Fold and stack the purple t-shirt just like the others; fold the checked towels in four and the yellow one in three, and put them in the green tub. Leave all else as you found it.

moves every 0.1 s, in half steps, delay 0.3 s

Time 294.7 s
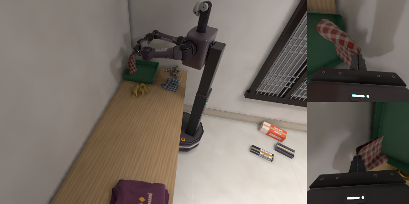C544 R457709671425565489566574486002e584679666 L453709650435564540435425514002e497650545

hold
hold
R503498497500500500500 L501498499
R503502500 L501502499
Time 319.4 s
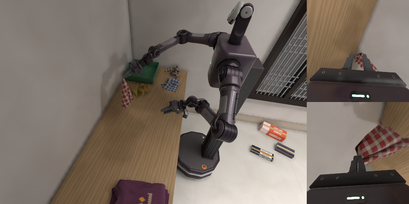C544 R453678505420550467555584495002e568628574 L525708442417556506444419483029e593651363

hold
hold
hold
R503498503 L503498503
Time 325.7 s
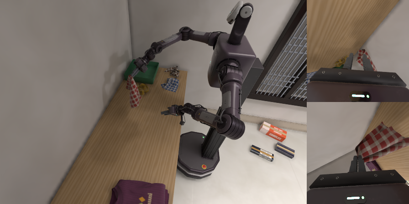C544 R470675501442550436551584519002e575625585 L528719447429561536429440463029e593636358

R541494499500472500500e503484501 L508520523524506490500
R543494499500472500500 L507522525524506490500
R543494499500472500500 L501522528524506490500
R543494499500472500500 L500522530524508490500
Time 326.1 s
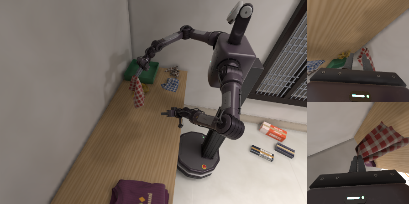C544 R479674500457550425545584530002e576622587 L529725451436558550423454456026e593639359

R543494499500470500500 L497520534524508490500
R544496500500470500500 L494520536522506490500
R546494500500472500500 L493522538521506489500
R546494500500472500500 L493522540523506488500
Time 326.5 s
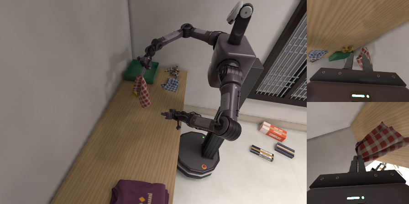C544 R488673500474550417538584539002e577620588 L529730458444553564417469453026e592645361

R546496501500472500500 L492520543524506490500
R546494501498472501500 L490520542522506490500
R542496501500474500500 L489518540520506491500
R533496501500478500500 L491514534518506492500
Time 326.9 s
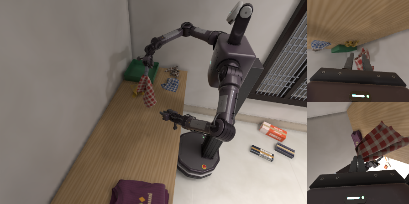C544 R497673500493550414528584547002e576617587 L527735466452545575413485453026e590655366

R525496502500484500500 L495510524513504494500
R518496501500490500500 L497506514507502497500
R511498500
hold
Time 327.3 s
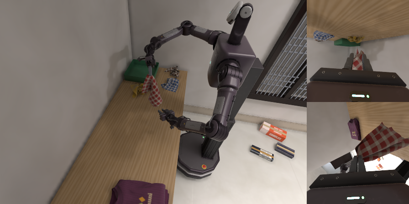C544 R505672500509550414520584551002e575614585 L524739474458536584410498456026e588663372

hold
hold
hold
hold
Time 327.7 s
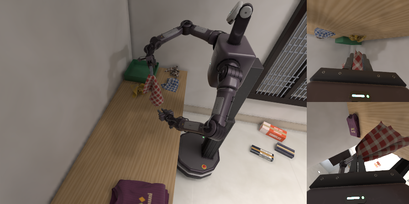C544 R506672500511550414518584551002e575614585 L524740475459534585410500456026e588663372

L502498499
L501498497
hold
hold
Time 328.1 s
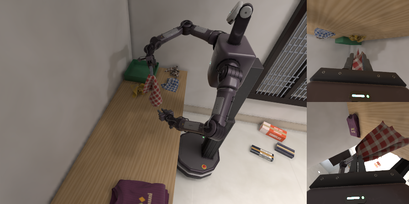C544 R506672500511550414518584551002e575614585 L524740475459534584410500456026e588663372

hold
hold
hold
hold
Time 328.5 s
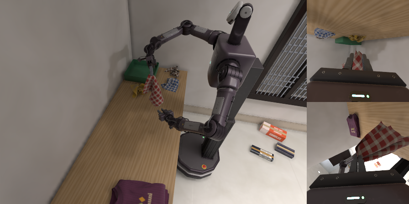C544 R506672500511550414518584551002e575614585 L524740475459534584410500456026e588663372

hold
hold
hold
hold
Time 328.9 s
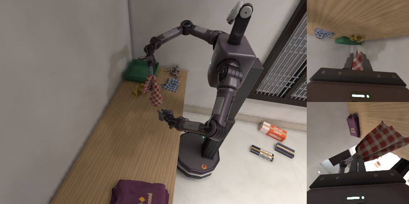C544 R506672500511550414518584551002e575614585 L524740475459534584410500456026e588663372

hold
hold
hold
hold
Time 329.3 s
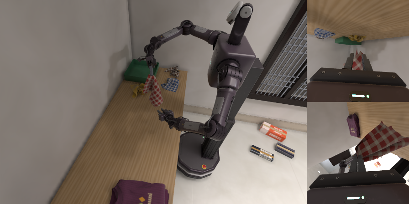C544 R506672500511550414518584551002e575614585 L524740475459534584410500456026e588663372

hold
hold
hold
hold
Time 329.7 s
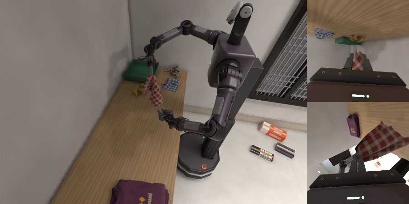C544 R506672500511550414518584551002e575614585 L524740475459534584410500456026e588663372

hold
hold
hold
hold
hold
